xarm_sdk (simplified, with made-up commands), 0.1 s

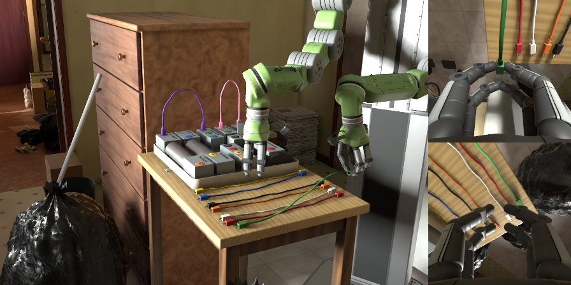R 590 -191 151, 0 -2 -100, 92 40 0, 14, tips 18 -15 147, 18 15 146, -18 15 147, -18 -15 147. L 322 10 110, -17 10 -98, -51 -86 0, 8, tips 18 12 146, 18 -12 146, -18 -5 144, -18 5 144. Base. Camera 1674 410 636, -78 -54 -31, -56 83 0
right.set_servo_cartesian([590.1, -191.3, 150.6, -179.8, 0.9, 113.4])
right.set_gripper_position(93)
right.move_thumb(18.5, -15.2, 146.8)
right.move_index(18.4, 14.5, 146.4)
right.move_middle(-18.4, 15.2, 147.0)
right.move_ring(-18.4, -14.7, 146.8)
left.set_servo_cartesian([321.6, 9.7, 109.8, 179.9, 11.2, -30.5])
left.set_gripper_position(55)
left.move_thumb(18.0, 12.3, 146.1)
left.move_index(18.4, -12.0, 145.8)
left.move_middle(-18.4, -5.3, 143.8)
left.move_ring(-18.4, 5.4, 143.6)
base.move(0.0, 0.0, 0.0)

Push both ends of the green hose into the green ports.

right.set_servo_cartesian([609.2, -183.9, 123.8, -180.2, 5.2, 128.3])
right.move_thumb(18.5, -15.3, 146.8)
right.move_index(18.4, 15.1, 146.8)
right.move_middle(-18.4, 15.1, 147.2)
right.move_ring(-18.4, -14.8, 147.0)
left.set_servo_cartesian([319.9, 10.9, 138.1, 179.9, 2.0, -30.0])
left.set_gripper_position(0)
left.move_thumb(18.1, -4.3, 138.2)
left.move_index(18.4, 12.1, 133.8)
left.move_middle(-18.4, 12.5, 134.0)
left.move_ring(-18.4, -12.3, 133.8)
base.move(0.1, 0.0, 0.0)
